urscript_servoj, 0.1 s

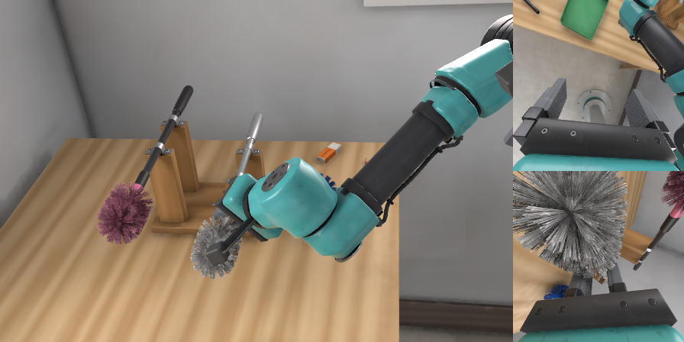R joints -22 75 55 -83 63 -4, 892 -5 928, 59 -54 -60, 68 -8 73, 25. L joints -22 5 126 -43 37 -129, 513 192 1144, 44 -5 -90, 1 -100 6, 94. Camera 730 769 1575, 12 -80 -59, -99 -7 -10
servoj([-0.3853, 1.3122, 0.9589, -1.4430, 1.0934, -0.0754]) # right
rq_move(188) # right
servoj([-0.3886, 0.0946, 2.2009, -0.7475, 0.6390, -2.2431]) # left
rq_move(0) # left

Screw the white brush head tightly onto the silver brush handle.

servoj([-0.3993, 1.3675, 0.7855, -1.2546, 1.1544, -0.3170]) # right
rq_move(255) # right
servoj([-0.3884, 0.0946, 2.2008, -0.7466, 0.6385, -2.2440]) # left
